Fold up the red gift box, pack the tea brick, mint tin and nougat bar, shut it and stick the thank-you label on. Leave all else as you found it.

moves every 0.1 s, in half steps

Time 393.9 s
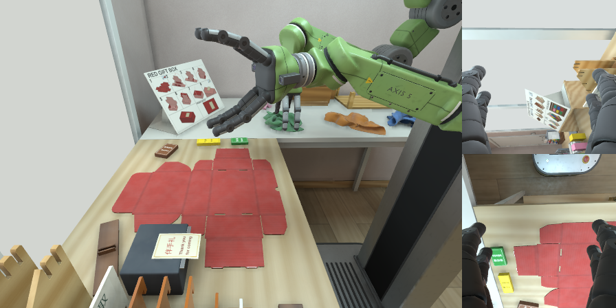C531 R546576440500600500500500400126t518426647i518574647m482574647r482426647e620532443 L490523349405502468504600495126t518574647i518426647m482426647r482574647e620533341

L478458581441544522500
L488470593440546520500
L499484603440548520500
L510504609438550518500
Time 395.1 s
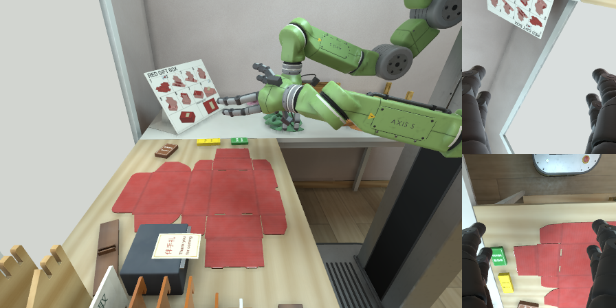C531 R546576440500600500500500400126t518426647i518574647m482574647r482426647e620532443 L507544407434510574436544437126t518574647i518426647m482426647r482574647e623542341

L533566475480516454500
L518558454483500448500
L505552438483488448500
L492552428476482451500
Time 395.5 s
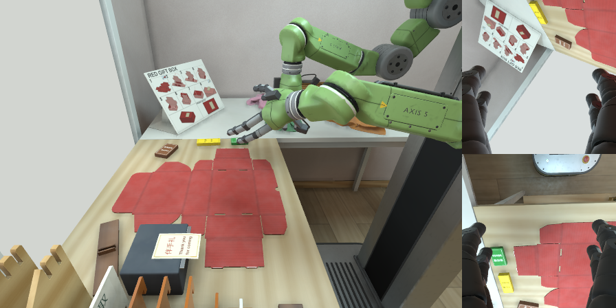C531 R546576440500600500500500400126t518426647i518574647m482574647r482426647e620532443 L510558396442543570456556430126t518574647i518426647m482426647r482574647e623537343

L483554424464486459500
L471552432454500474500
L462544447445520489500
L460532461443534498500
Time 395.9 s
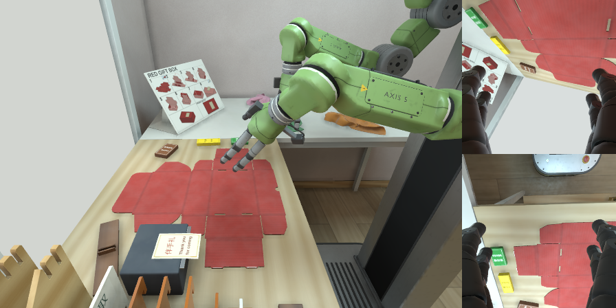C531 R546576440500600500500500400126t518426647i518574647m482574647r482426647e620532443 L504569382454573551459534415126t518574647i518426647m482426647r482574647e611534344

L458520471447542501500
L460510475451546502500
L464500475455548502500
L466492474459546503500
